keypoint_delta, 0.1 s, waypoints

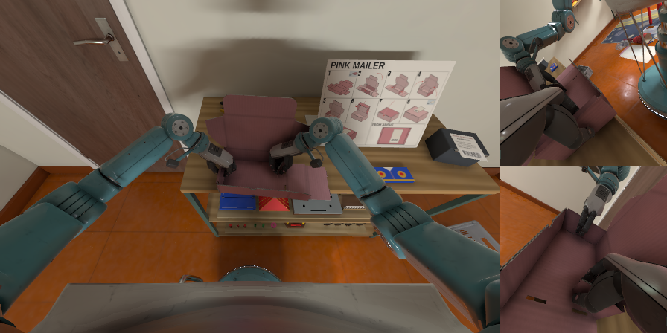R 102 523 337, 0 99 -15, -92 6 39, 0, tips 16 36 124, 20 52 124, 3 48 123. L -93 510 313, -3 100 1, -99 -3 10, 3, tips 15 -35 123, 17 -53 124, 4 -53 123. Base. Head 0 56. Camera 1299, 0 83 56, 100 0 0

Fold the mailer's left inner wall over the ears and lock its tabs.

R500507500515499490486501502t500491500i500512501m499513501 L499506501504501499495501500t503473488i503517492m501508496 B500501500 E500500
